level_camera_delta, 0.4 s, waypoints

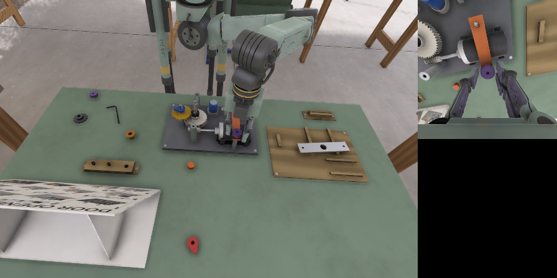R 101 470 386, 1 100 0, 96 -1 -27, 36. Base. Camera 1411, 3 80 60, 100 -4 0

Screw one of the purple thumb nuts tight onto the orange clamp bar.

R502500501498388500500 B500500500
